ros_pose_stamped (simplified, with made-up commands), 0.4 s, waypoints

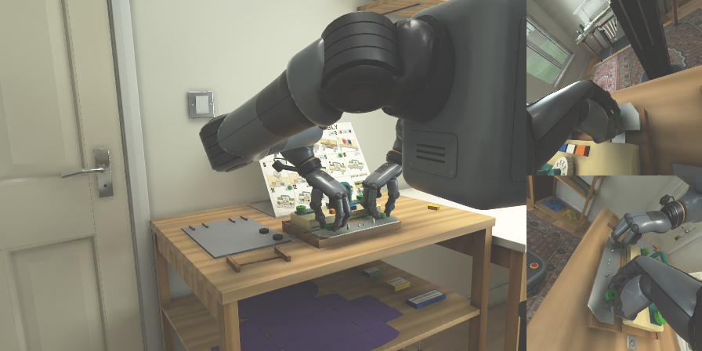R 556 -84 48, -1 -2 -100, -1 100 -2, 16, tips 15 29 123, 25 63 124, 6 61 123, -13 40 59. L 514 84 48, 1 0 -100, 75 66 1, 16, tips 17 -31 123, 25 -64 124, 6 -64 124, -13 -41 59. Base. Camera -394 467 356, 96 -23 -18, -24 -97 -4
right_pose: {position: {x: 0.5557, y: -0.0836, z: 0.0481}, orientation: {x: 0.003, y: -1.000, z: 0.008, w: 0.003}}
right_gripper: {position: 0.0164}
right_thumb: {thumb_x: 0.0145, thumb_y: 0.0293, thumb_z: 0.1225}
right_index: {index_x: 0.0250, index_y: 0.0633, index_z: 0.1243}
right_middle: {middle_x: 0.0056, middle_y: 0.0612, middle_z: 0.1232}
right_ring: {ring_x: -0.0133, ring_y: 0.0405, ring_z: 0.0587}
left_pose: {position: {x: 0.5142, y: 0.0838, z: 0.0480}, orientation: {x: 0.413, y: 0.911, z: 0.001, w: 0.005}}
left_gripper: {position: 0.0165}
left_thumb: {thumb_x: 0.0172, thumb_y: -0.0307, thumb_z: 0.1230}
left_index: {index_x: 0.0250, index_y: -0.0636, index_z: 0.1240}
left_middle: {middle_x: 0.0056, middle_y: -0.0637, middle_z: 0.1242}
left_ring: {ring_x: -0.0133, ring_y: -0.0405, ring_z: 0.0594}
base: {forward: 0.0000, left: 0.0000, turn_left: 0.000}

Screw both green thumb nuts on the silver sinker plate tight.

right_pose: {position: {x: 0.5541, y: -0.0830, z: 0.0485}, orientation: {x: -0.165, y: -0.986, z: 0.004, w: 0.001}}
right_gripper: {position: 0.0015}
right_thumb: {thumb_x: 0.0208, thumb_y: 0.0522, thumb_z: 0.1146}
right_index: {index_x: 0.0240, index_y: 0.0493, index_z: 0.1193}
right_middle: {middle_x: 0.0056, middle_y: 0.0530, middle_z: 0.1191}
right_ring: {ring_x: -0.0133, ring_y: 0.0415, ring_z: 0.0575}
left_pose: {position: {x: 0.5132, y: 0.0836, z: 0.0498}, orientation: {x: 0.562, y: 0.827, z: 0.007, w: 0.002}}
left_gripper: {position: 0.0015}
left_thumb: {thumb_x: 0.0189, thumb_y: -0.0513, thumb_z: 0.1150}
left_index: {index_x: 0.0240, index_y: -0.0548, index_z: 0.1211}
left_middle: {middle_x: 0.0056, middle_y: -0.0538, middle_z: 0.1203}
left_ring: {ring_x: -0.0133, ring_y: -0.0415, ring_z: 0.0574}
